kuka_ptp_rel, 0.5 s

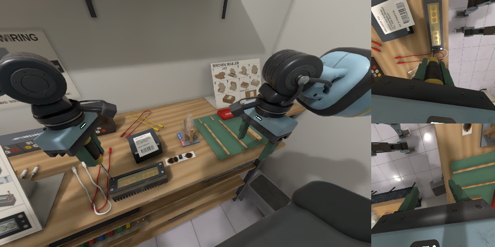R joints 134 71 -85 133 -71 101 -26, 350 -301 191, -1 0 -100, 100 0 -1, 75. L joints 151 29 -114 104 118 -79 137, 469 123 195, 0 0 -100, -94 33 0, 29. Torso joints 406. Base. Head -21 39. Camera 193 -31 472, 72 -28 -63, -36 -93 0

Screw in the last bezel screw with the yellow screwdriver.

R: PTP_REL {A1 -0.08, A2 0.04, A3 -0.06, A4 0.05, A5 -0.07, A6 -0.07, A7 -0.02}
L: PTP_REL {A1 -5.35, A2 2.15, A3 6.86, A4 0.57, A5 -4.24, A6 -4.82, A7 -53.71}
L: GRIP(0.0)
